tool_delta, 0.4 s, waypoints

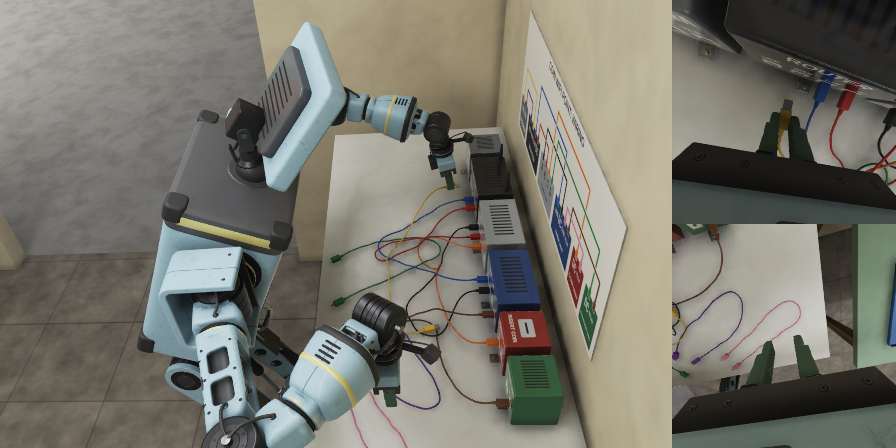R 7 1021 698, 6 100 -2, -6 -1 -100, 28. L 236 1194 1546, 20 98 1, 4 0 -100, 14. Base. Camera 2042, -6 65 76, 100 9 0

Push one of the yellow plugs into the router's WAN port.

R500500500 L521500525499501510486 B500500500
